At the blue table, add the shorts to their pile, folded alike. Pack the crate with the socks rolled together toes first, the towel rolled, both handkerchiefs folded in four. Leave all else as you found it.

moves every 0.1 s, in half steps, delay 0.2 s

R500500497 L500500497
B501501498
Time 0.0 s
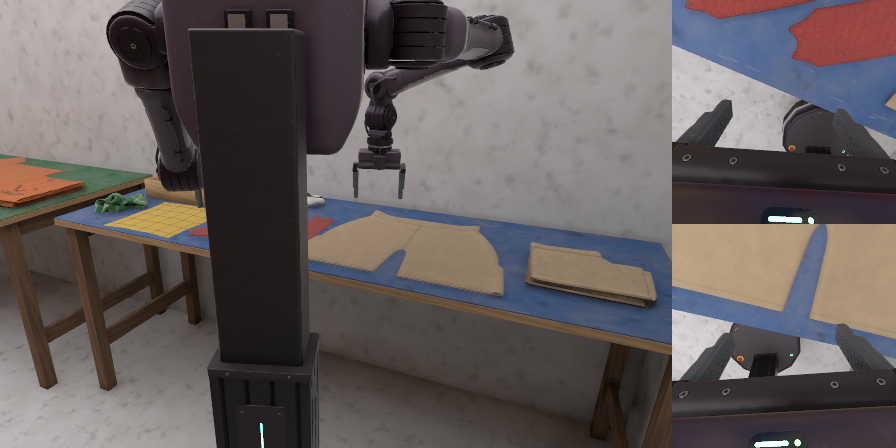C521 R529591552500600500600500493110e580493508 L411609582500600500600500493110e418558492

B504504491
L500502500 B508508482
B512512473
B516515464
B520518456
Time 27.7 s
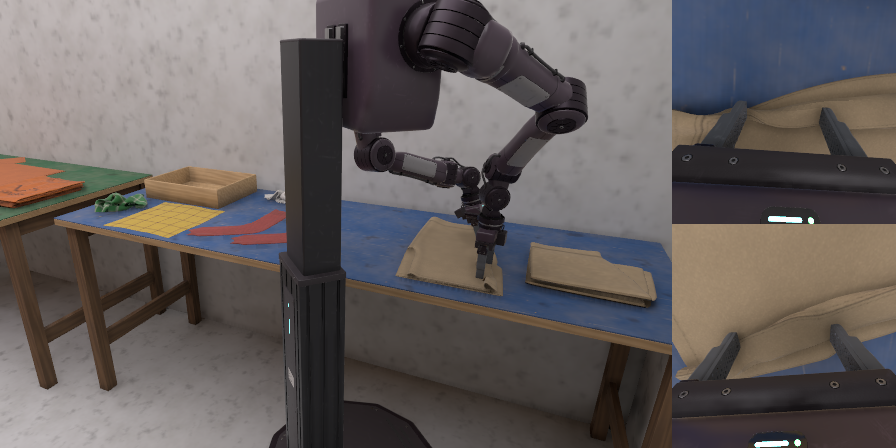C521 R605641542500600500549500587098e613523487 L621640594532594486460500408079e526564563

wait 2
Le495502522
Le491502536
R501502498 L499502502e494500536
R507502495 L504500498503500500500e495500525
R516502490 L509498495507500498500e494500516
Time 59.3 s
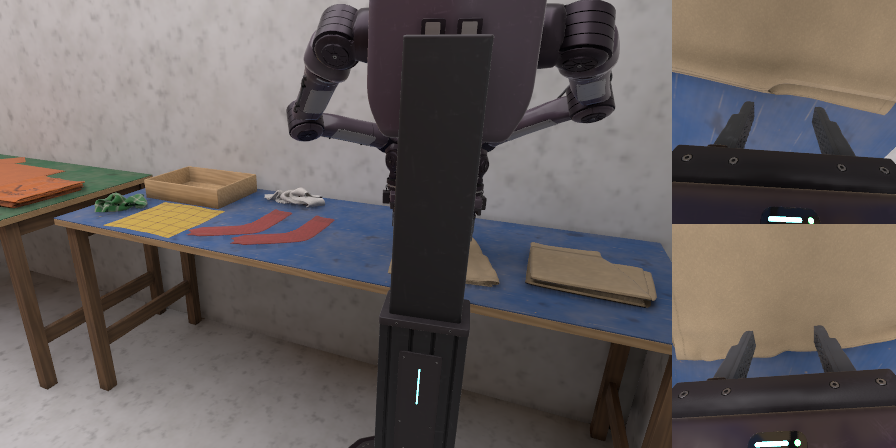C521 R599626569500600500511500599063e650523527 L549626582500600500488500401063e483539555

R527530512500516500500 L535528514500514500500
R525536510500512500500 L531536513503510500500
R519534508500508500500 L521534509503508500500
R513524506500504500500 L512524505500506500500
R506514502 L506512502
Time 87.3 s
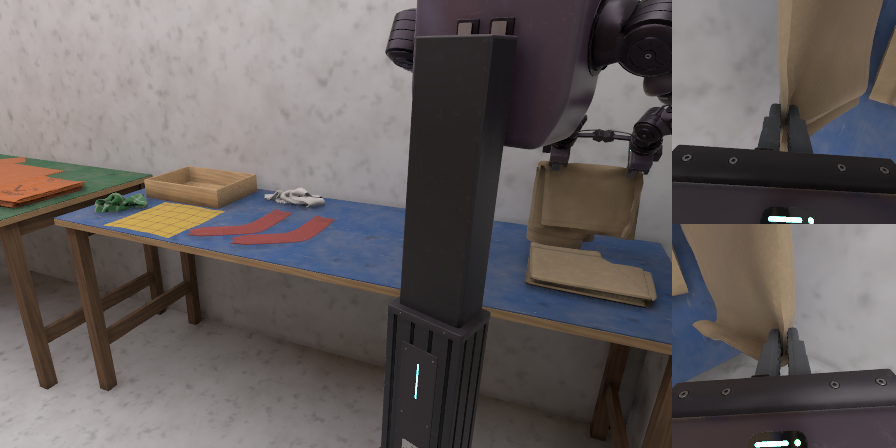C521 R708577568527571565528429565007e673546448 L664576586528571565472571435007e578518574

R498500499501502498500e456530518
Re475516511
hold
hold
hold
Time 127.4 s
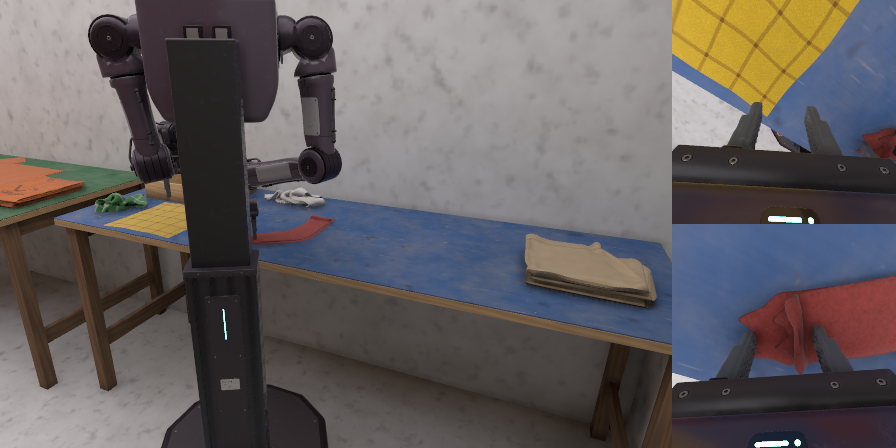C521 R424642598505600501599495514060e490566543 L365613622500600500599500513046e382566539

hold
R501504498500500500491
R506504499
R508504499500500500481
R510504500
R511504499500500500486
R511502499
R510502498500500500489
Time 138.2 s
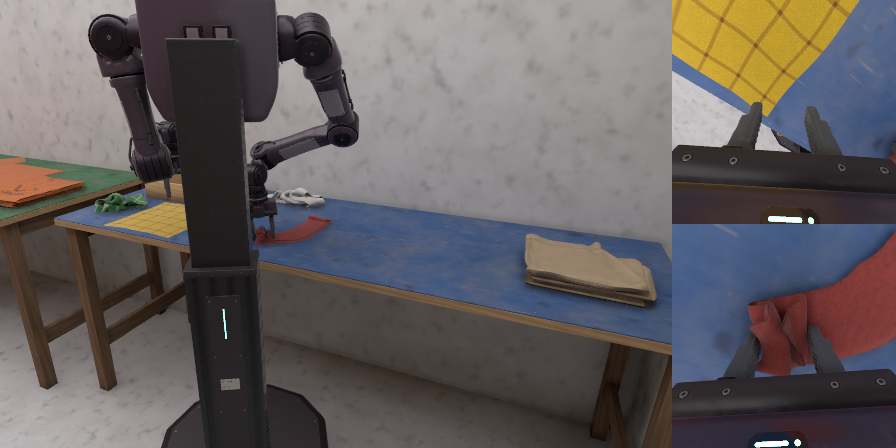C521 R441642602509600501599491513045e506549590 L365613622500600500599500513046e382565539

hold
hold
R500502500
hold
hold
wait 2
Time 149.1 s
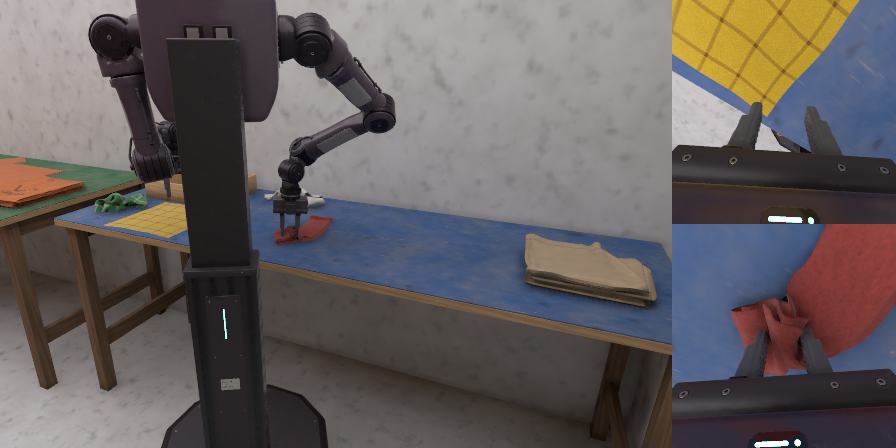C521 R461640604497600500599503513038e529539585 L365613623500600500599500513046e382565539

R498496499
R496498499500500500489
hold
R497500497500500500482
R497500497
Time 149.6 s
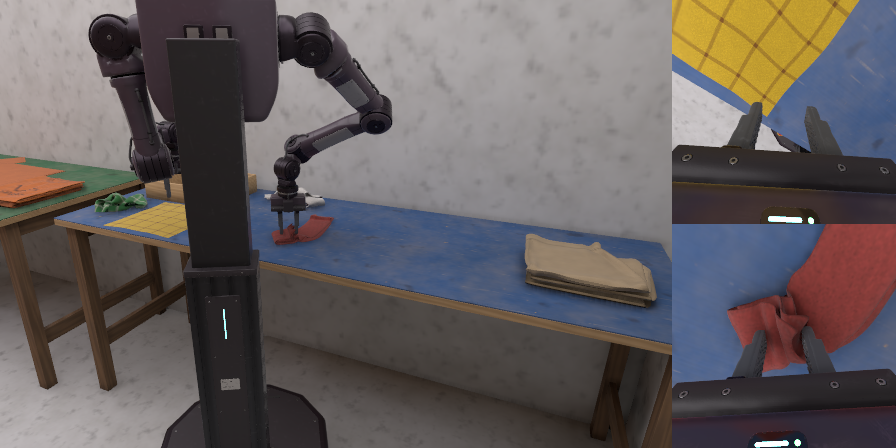C521 R461638604500600500599500513036e528539586 L365613622500600500599500513046e382565539

R496500499500500500494
R496502499
R497502497500500500494
R497502497
hold
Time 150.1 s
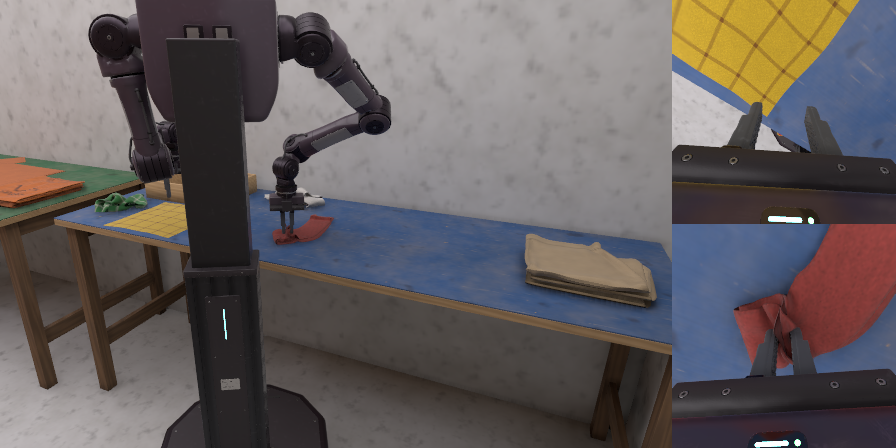C521 R460638604500600500599500513008e528539586 L365613623500600500599500513046e382565539

R497500497501500498492
hold
R498502499500500500500
hold
hold
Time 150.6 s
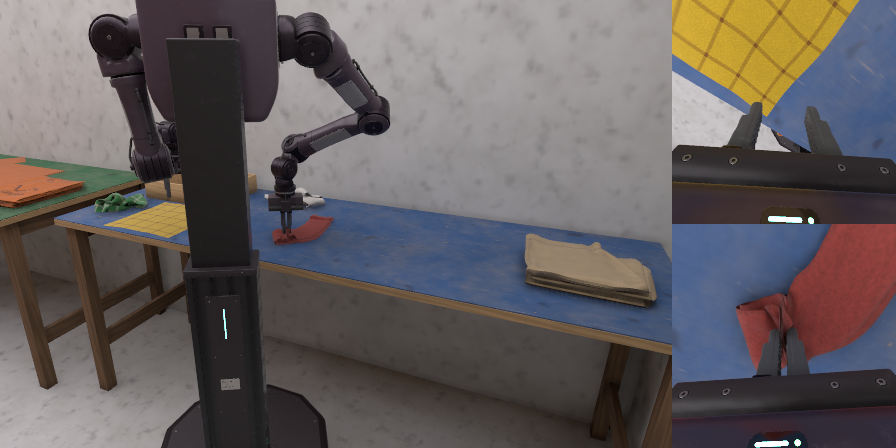C521 R459638604500600500599500513005e527540586 L365613622500600500599500513046e382565539

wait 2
R497496497
R494492498
R491486498
R490482497
R490480497
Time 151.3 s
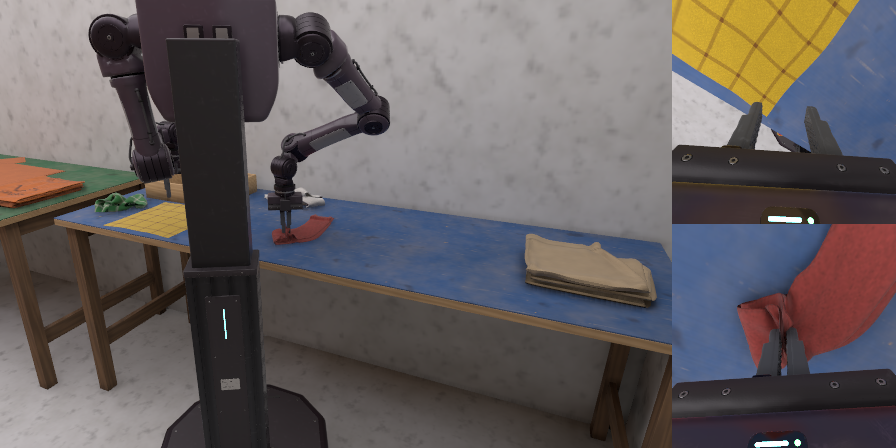C521 R458637604500600500599500513005e527540586 L365613622500600500599500513046e382565539

R490482497
R491486495
R493490496
hold
hold
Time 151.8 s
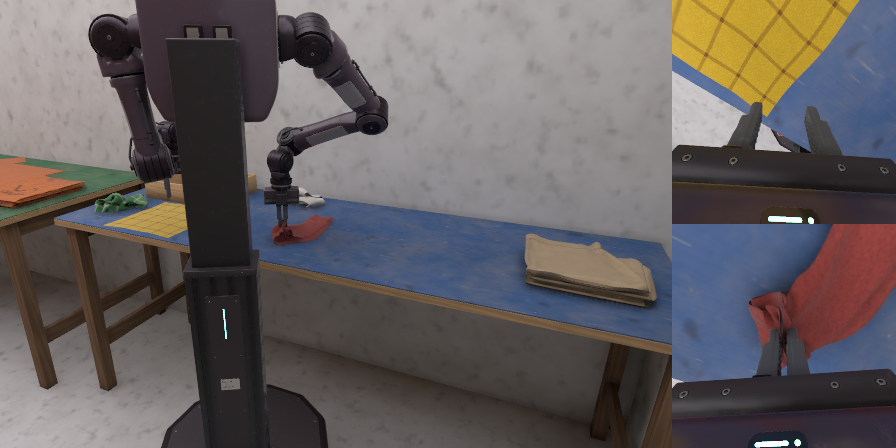C521 R456631603500600500599500513005e526540587 L365613623500600500599500513046e382565539

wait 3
R498500499 B500500499
hold
R498500499500498500500e498496509 B500501497
B500502496
R500502500 B500502496
R498502499500498500500 B501502495
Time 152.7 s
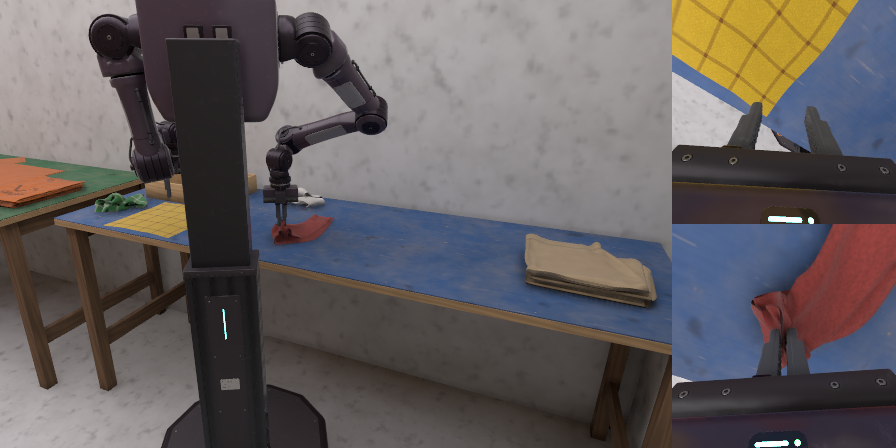C521 R455631603500600500599500513005e525539588 L365613623500600500599500513046e382566540

R497502500 B501502494
R497502500500498500500 B501503493
R497502500500496500500 B500503493
R497500500 B500503492
R497500500500496500500 B501503491
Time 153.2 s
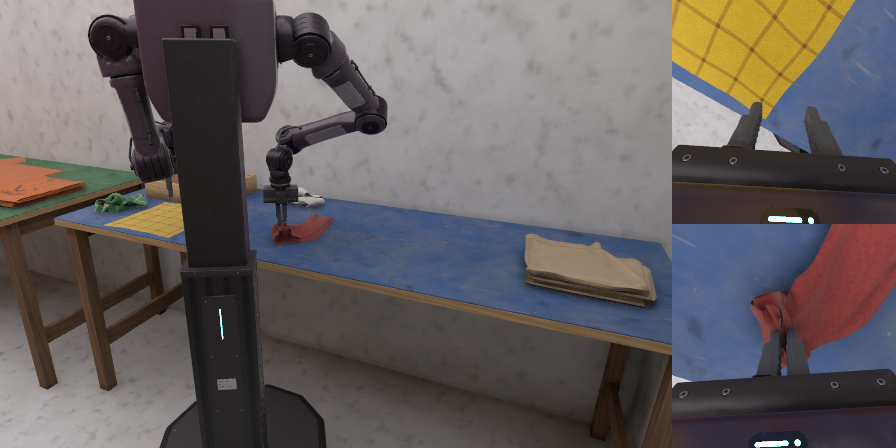C521 R455631603500600500599500513005e525539586 L366613625500600500599500510046e381566541

R497502500500496500500 B501504490
R496502502501496498500 B501504489
R495500503501496498500 B501505489
R496500502500494500500 B501505488
R496502502500494500500 B501505487
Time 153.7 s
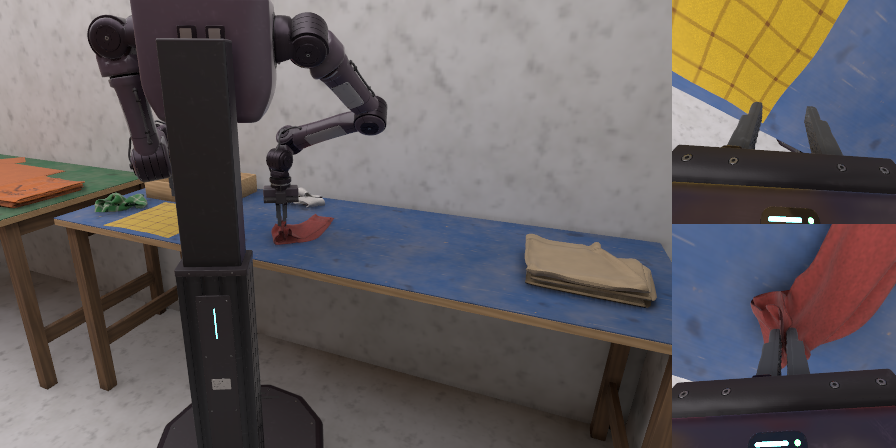C521 R455631603500600500599500513005e524540584 L368613627500600500600500507046e380566543

R496502502500496500500 B501505486
R496502502500496500500 B501505486
R495502503500494500500 B501506485
R495502503500494500500 B501506484
R493500502500494500500 B501506484
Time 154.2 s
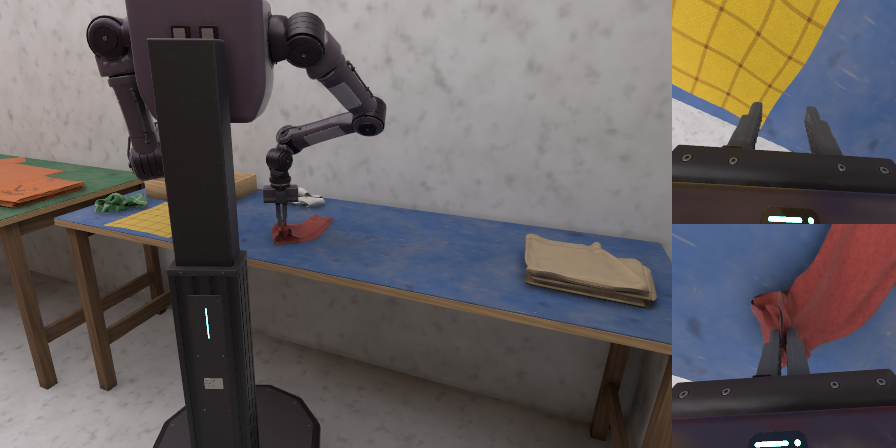C521 R455631603500600500599500513005e523540580 L370613630500600500600500502046e378566546

R493500502500492500500 B501507483
R495502503500492500500 B502507483
R495502503501492498500 B502507482
R495502503501494498500 B501507481
R495502503500494500500 B501508481
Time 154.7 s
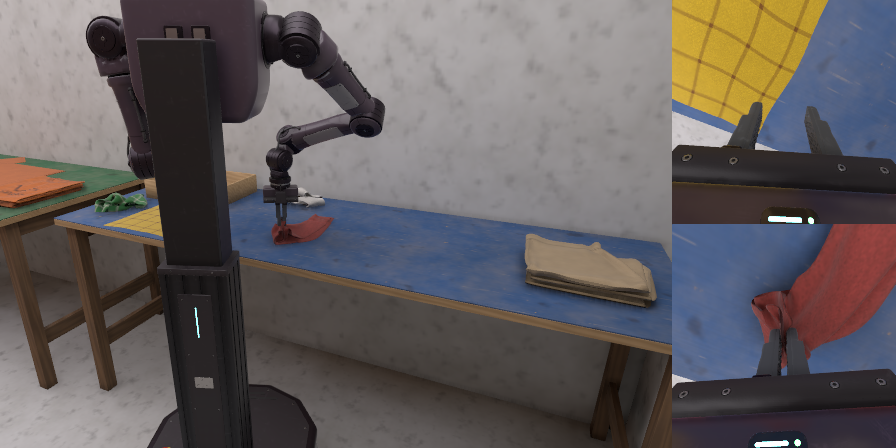C521 R455631603500600500599500514005e521540576 L374613634500600500600500495046e376566550

R493500502500492500500 B502508480
R492500504500492500500 B502508480
R492502506500492500500 B502508479
R493502505500490500500 B502508479
R493502502500490500500 B502508478
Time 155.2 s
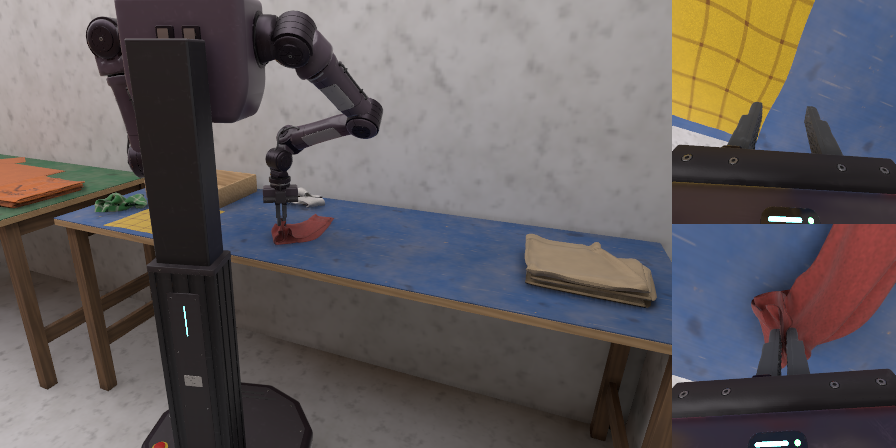C521 R455631603500600500599500513005e519540571 L378613639500600500599500487046e374566555

R492502504502492501500 B501508478
R491500505502492501500 B501509478
R492500504500492500500 B502509477
R492502504501490498500 B502509477
R492502506501490498500 B502509477
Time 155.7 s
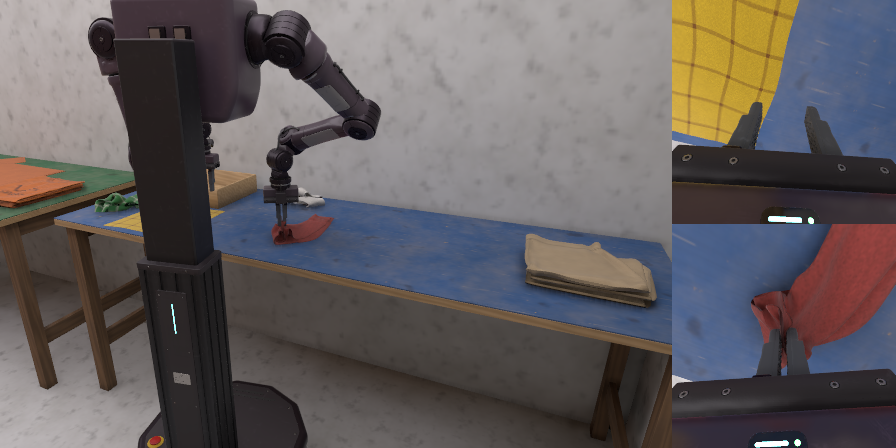C521 R455631603499600500599501513005e516540566 L383613644500600500598500479046e372566560

R492500506500492500500 B502509476
R492500504500490500500 B502509476
R492502504500490500500 B502510476
R491502505500490500500 B502510475
R491502505500490500500 B502510475
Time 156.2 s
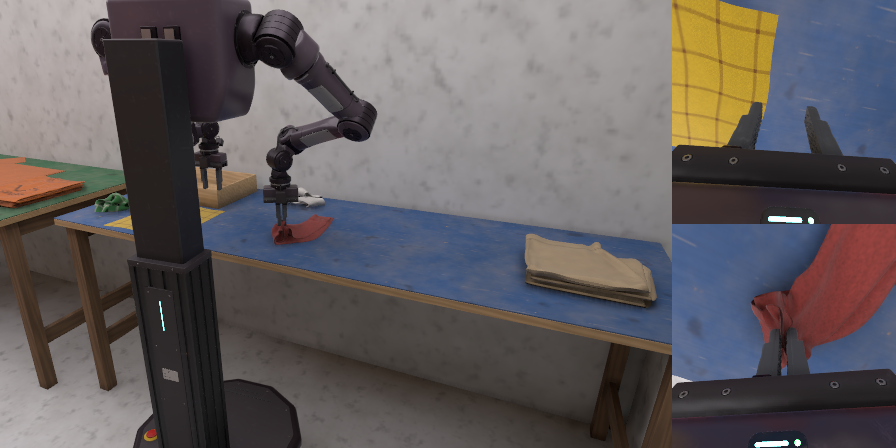C521 R455631603500600500599500513005e513540561 L389613648500600500595500470046e370566566

R492502506500490500500 B502509476
R492502506500492500500 B502509475
R492500506500492500500 B502510475
R491500505500490500500 B502510475
R491500505501490498500 B502510475
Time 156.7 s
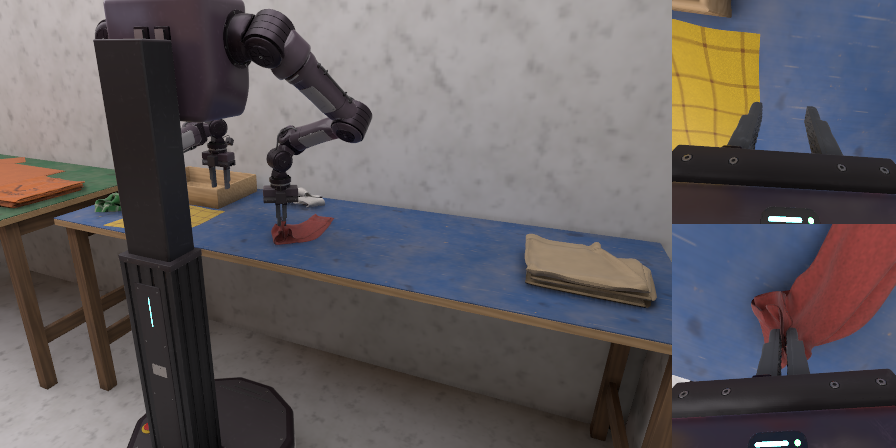C521 R456631603500600500599500513005e509541556 L396613652500600500592500461046e369566572

R491502505501490498500 B502510475
R492502504500490500500 B502509475
R491502505500490500500 B502509475
R491502505500490500500 B502510475
R491500505500490500500 B502510476
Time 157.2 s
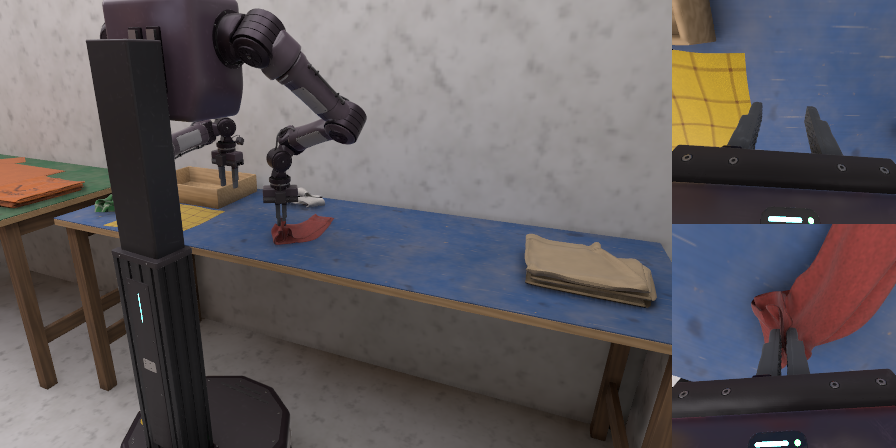C521 R455631603500600500599500513005e505541552 L403613656500600500588500452046e369566579

R491500505500490500500 B502509476
R492502506500490500500 B502509476
R493502505500492500500 B502509476
R492500504500492500500 B502509476
R491502505500490500500 B502510476
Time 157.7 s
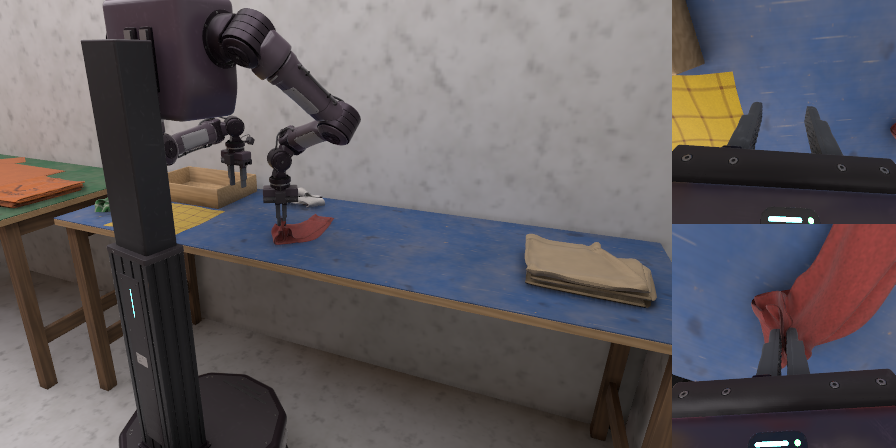C521 R455631603500600500599500513005e501541548 L410613658500600500583500444046e369566585

R491502505501490498500e499494514 B502510477
R491500505501492498500 B502509477
R492500506500492500500 B502508477
R495502503500490500500 B502508478
R493502502500490500500 B502509478
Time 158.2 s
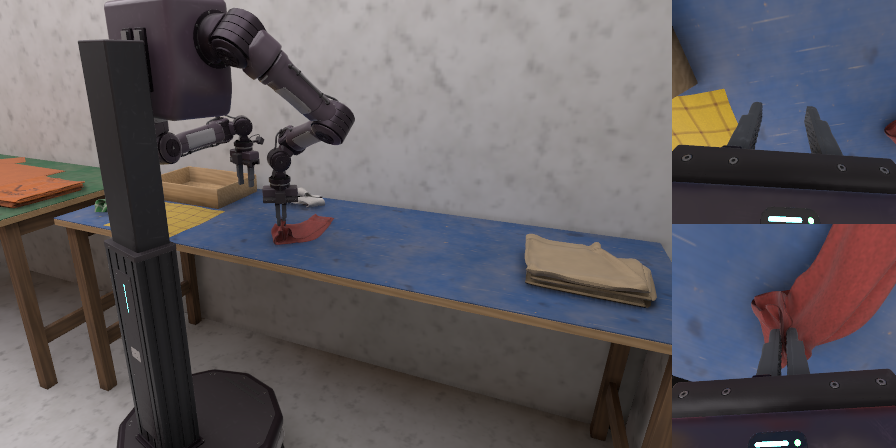C521 R455631603500600500599500512005e497540546 L418613660500600500578500437046e369566591

R491502505500492500500 B502509479
R491502505500492500500 B501508479
R492500504500492500500 B501508479
R493500502500492500500 B502508480
R493502505500492500500 B502507481
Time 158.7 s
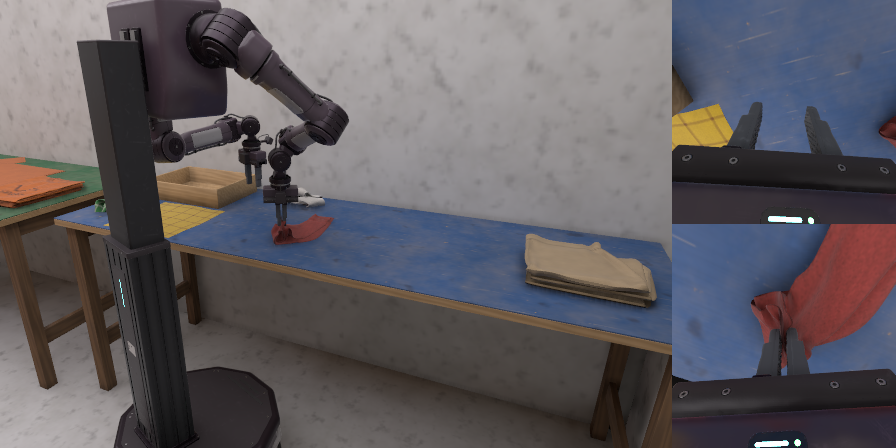C521 R455631603500600500599500513005e493540543 L424613662500600500572500431046e370566596

R492502506500492500500 B502507481
R493500505501494498500 B501507481
R495500503501494498500 B501507482
R493502502500494500500 B501507483
R493502502500494500500 B502507484
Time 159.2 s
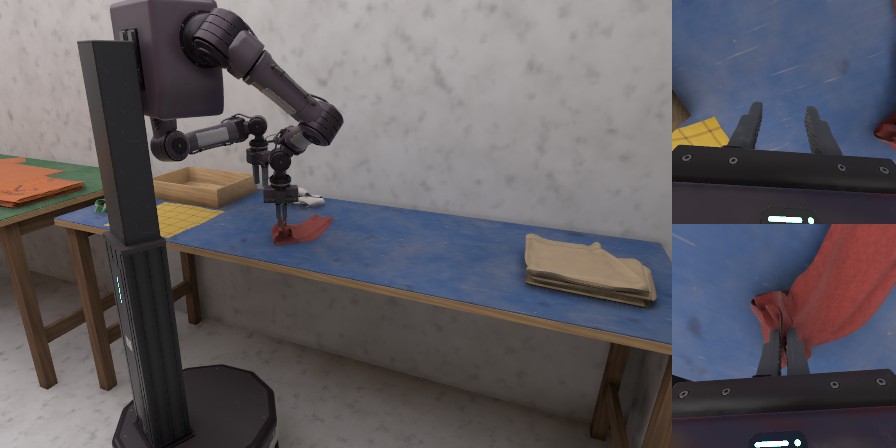C521 R456631603500600500599500512005e489540541 L431613662500600500567500426046e372566601

R495502503500494500500 B502506484
R495502503500494500500 B501506485
R495502503500494500500 B501506485
R493500502500494500500 B501505486
R493500502500494500500 B501505487
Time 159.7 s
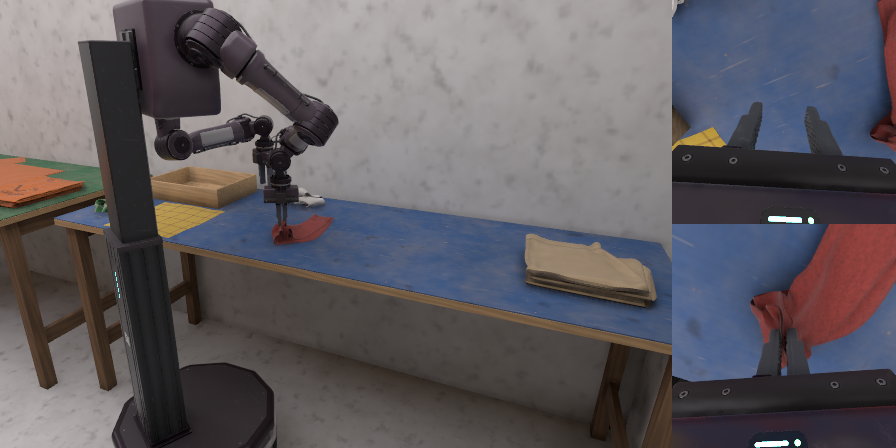C521 R456631603500600500599500512005e486540539 L436613662500600500562500422046e373566605

R496502502500496500500 B501505487
R496502502500496500500 B501505488
R496500502501496498500 B501504489
R496500502501496498500 B501504490
R496502502500496500500 B501504491
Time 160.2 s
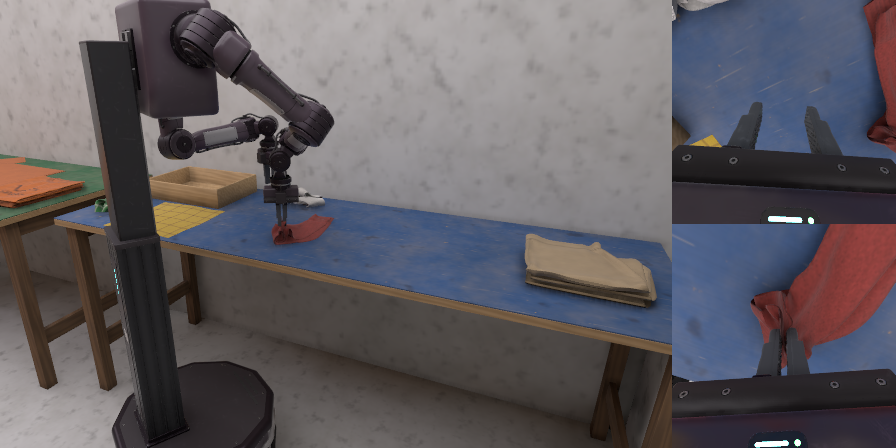C521 R456631603500600500599500512005e484540538 L440613662500600500558500419046e375566608

R496502502500496500500 B500503491
R496502502 B500503492
R496500499500498500500 B501503493
R496500499500498500500 B501502494
R497502503500498500500 B500502494
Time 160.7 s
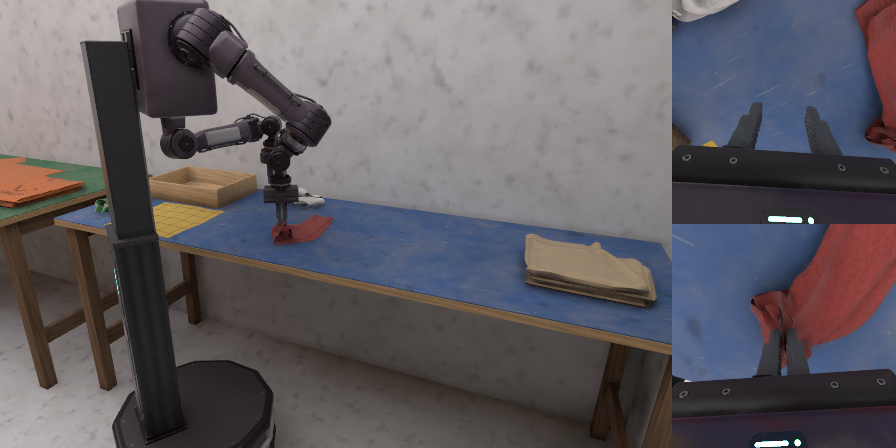C521 R456631603500600500599500512005e482540537 L442613662500600500555500417046e375566610

R497502500500498500500 B500502495
B500502496
B500501497
R500502500500498500500
hold
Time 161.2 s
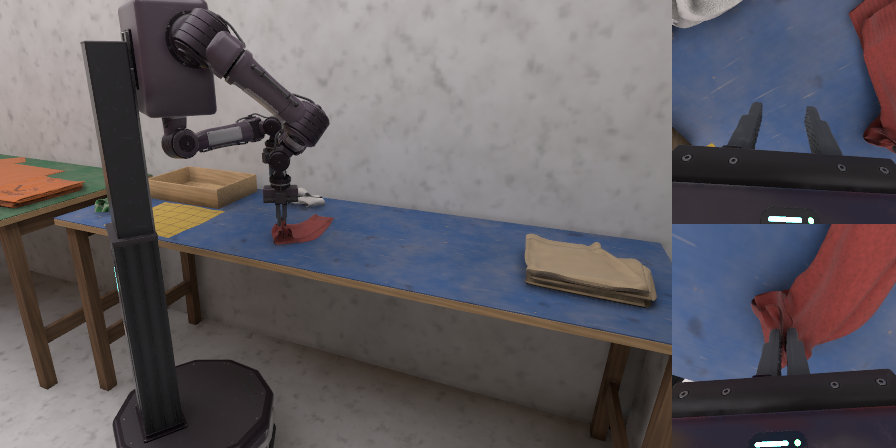C521 R455631603500600500599500512005e481540537 L444613662500600500554500416046e376566611

hold
hold
L515502491500508500500
L535502482500516500496
L556506476500524500500
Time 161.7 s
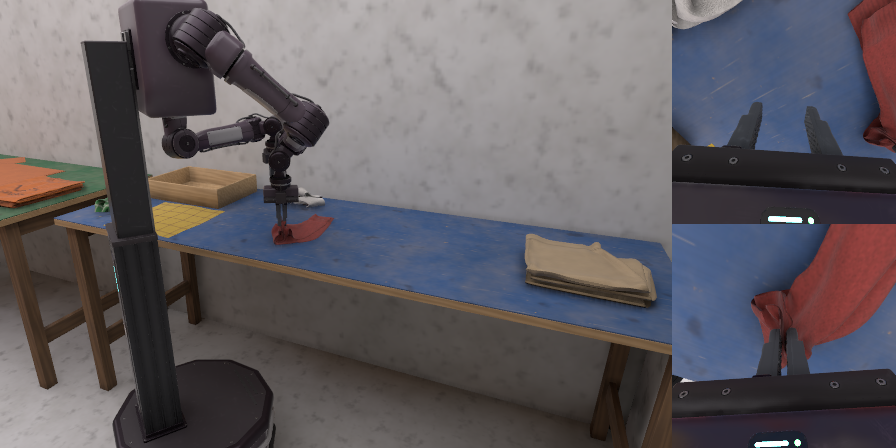C521 R455631603500600500599500513005e481539537 L445613661500600500552500414046e377566611

L567510469500530500493
L568514468500532500500
L565516468500534500500
L560520472500534497500
L556524473500534497495
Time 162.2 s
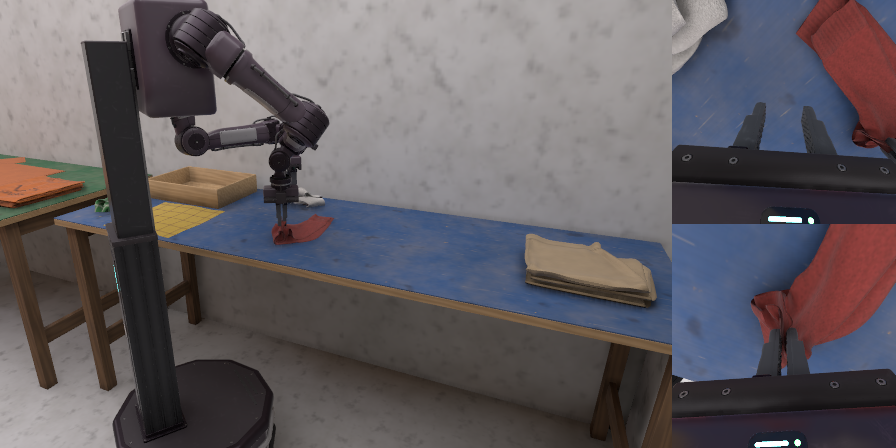C521 R456631603500600500599500513005e481539537 L463616653499600500526501403039e385564620

L549526475500534500500
L545528477500534500497
L539530478498534499500
L534530481498532499500
L530534483498524499500
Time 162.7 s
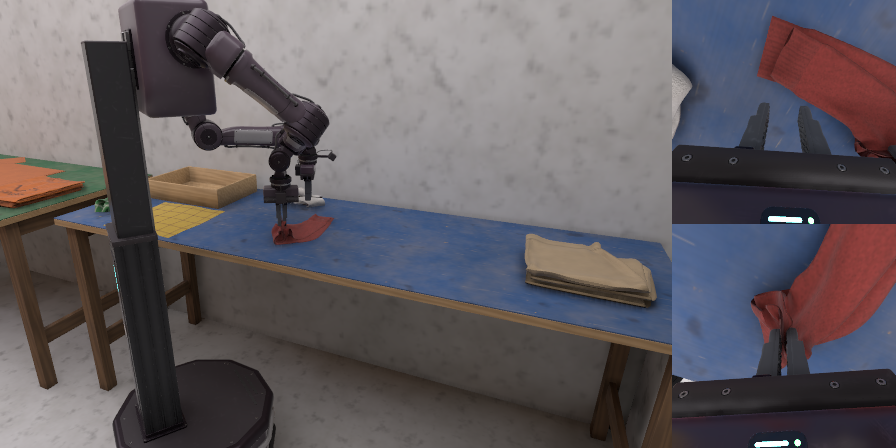C521 R456631603500600500599500513005e481539537 L477623647499600500493500400031e394560630

L524542483501514498500
L520550485501506498500
L516556487
L509548492
L504536495
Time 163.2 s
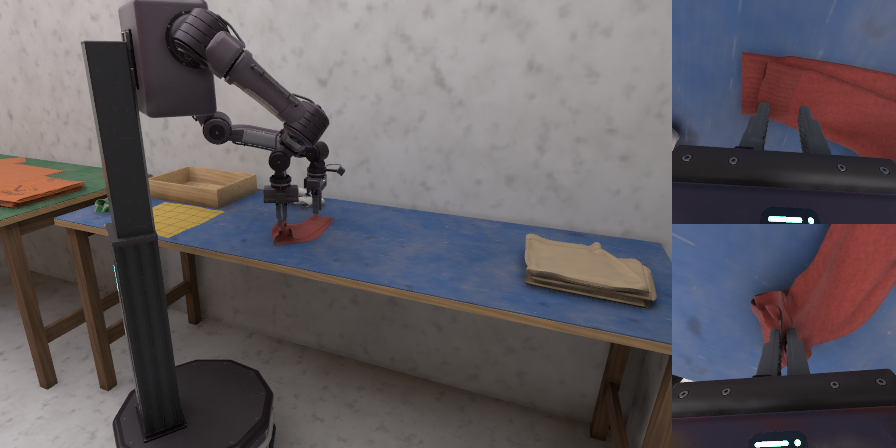C521 R456631603500600500599500513005e481540537 L483636643499600500480500402031e401556636

L500526497
L498518499
L498512499
L498508496500500500497
hold
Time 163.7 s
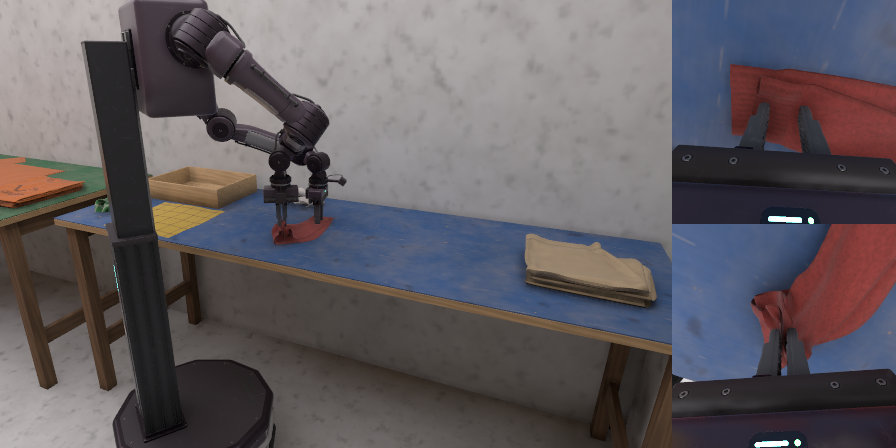C521 R456631603500600500599500513005e481539537 L484642643500600500480500402031e403554637

hold
L497506497500500500496
hold
L496506499500500500503
hold
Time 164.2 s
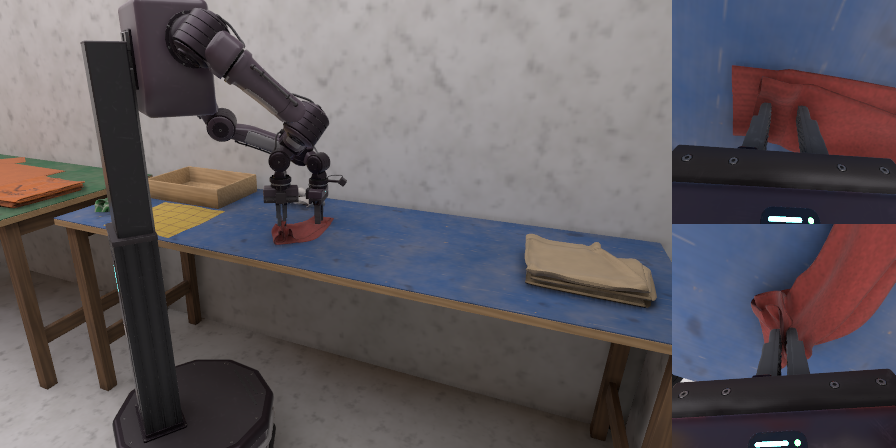C521 R456631603500600500599500513005e481540537 L484642642500600501480501402027e403554637

hold
R498500499500500500509
R497500500
hold
R497502500
R496500499
R494500501500498500509
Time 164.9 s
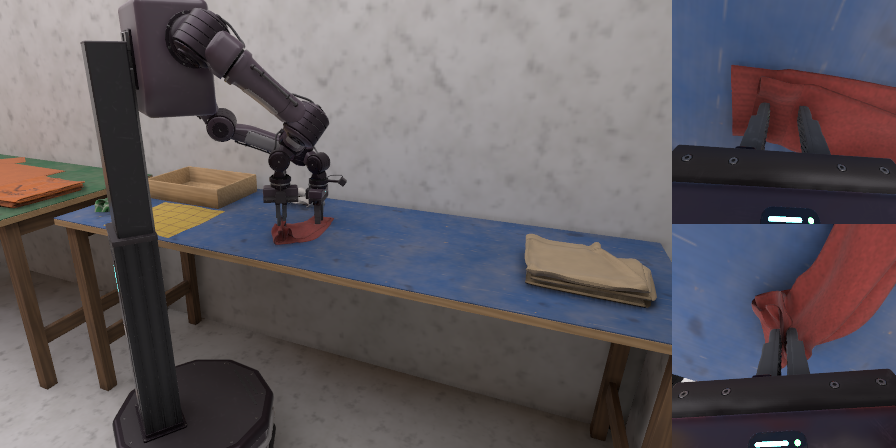C521 R455631603499600500599501513006e481540537 L484642642500600500480501402030e403554637

R494500501
R496500499
R491496498
R488496498
R487496497
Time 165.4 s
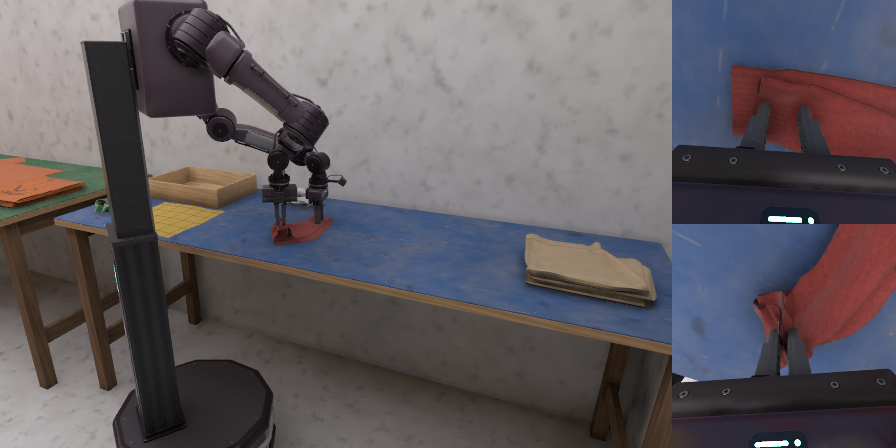C521 R454630603499600500599501513007e481540538 L484642642500600500480501402030e403554637

R487494497
R488494498
R488496498
R486496499
R486494499
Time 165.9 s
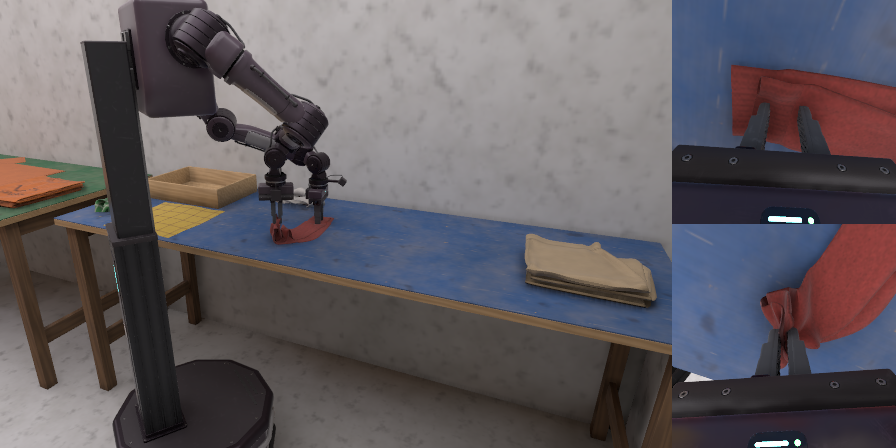C521 R451628603499600500599501513007e481540538 L484642642500600500480501402030e403554637

R488494498
R488496498
R488496498
R488496498e505490509
hold
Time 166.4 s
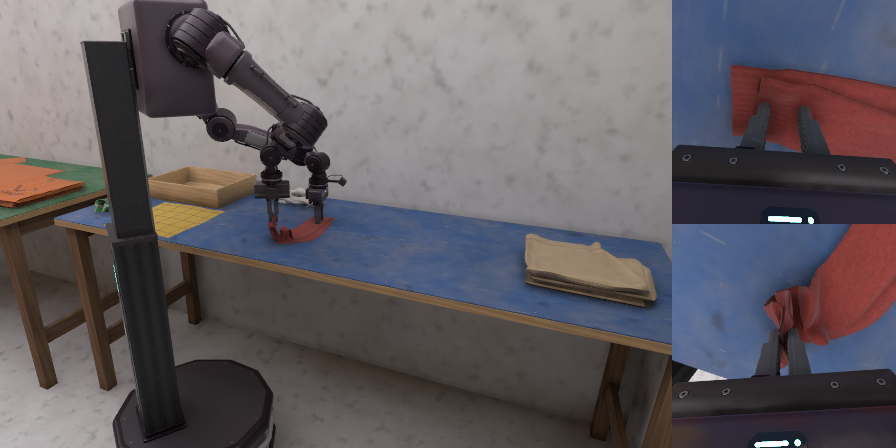C521 R448627602499600500599501513007e480540538 L484642642500600500480501402030e403554637

R498500499
hold
hold
hold
hold
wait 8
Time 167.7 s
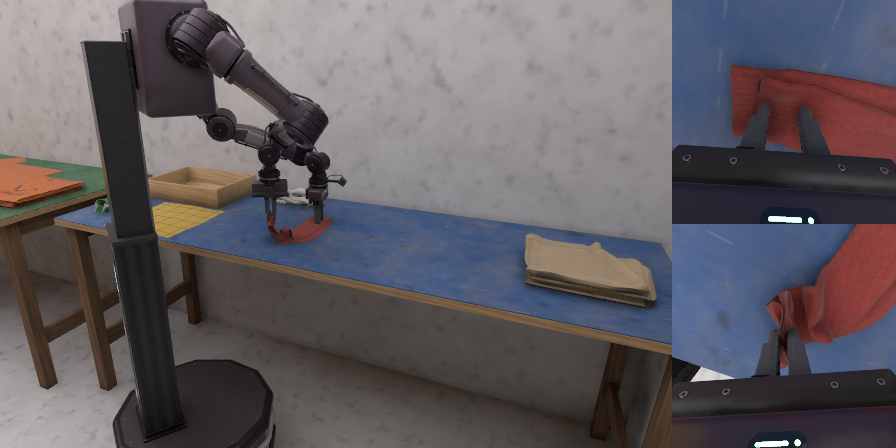C521 R447626602499600500599501513007e481539539 L484642642500600500480501402030e403554637

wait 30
Re494510495
Re486520489
Re482524488
R494504498499500494500e481522492
R488506498502500488500e482518500
R483508499502500481500e481516508
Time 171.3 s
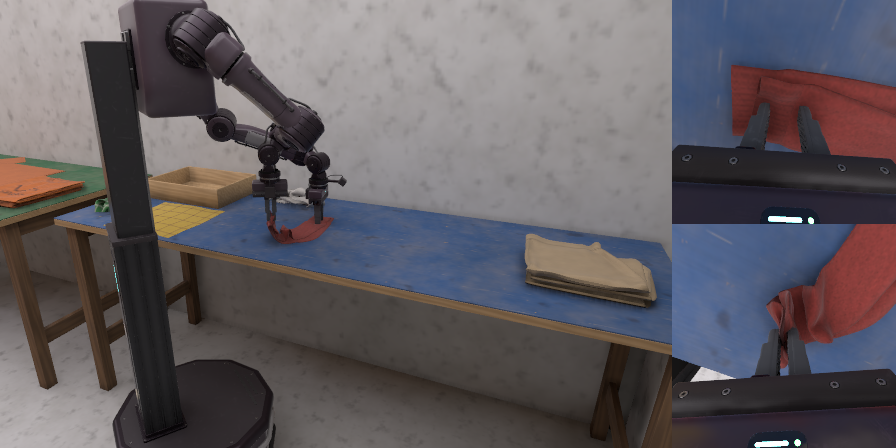C521 R447626602501600500599499513007e477544537 L484642642500600501480501402030e403554637

R480512496503500477500e479514516
R477514497504500473500
R478514495504500473500
R480514496504500473500
R481516498504500473500
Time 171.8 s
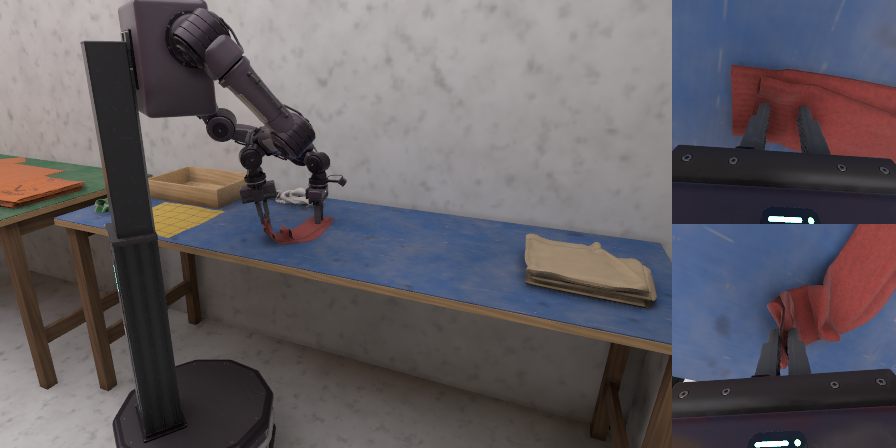C521 R442629601522597503597477513007e471548541 L484642642500600501480501402030e403554637

R482516500504500473500e442536504
R483518499503500474500e433544484
R484520494502500473500e445534488
R485520496503500471500e462518502
R485520496504500473500e473508511
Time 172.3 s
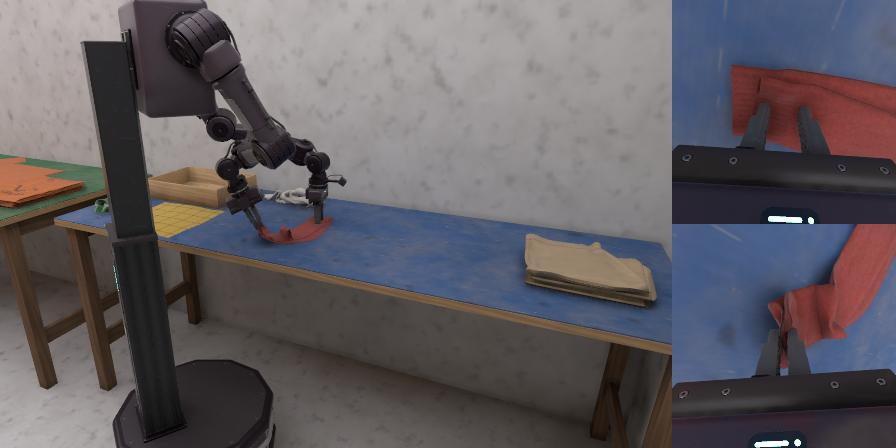C521 R437633601546588506588453512007e457556542 L484642642500600500480501402030e403554637

R485520496504500473500e475504521
R488518498503498477500e475502524
R493516499503498484500
R496510499502500491500
R498504499
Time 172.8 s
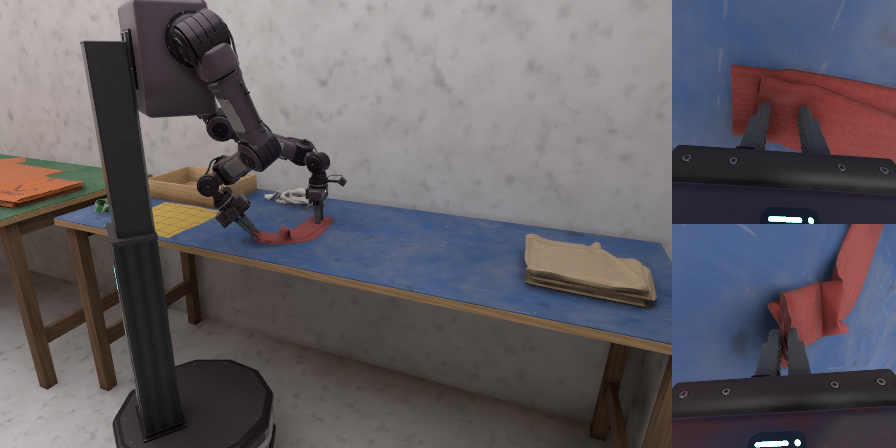C521 R434638601565575509575434511007e449558548 L484642642500600500480501402030e403554637

hold
hold
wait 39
R500500500500500500510
R501500498500500500511
R504500498
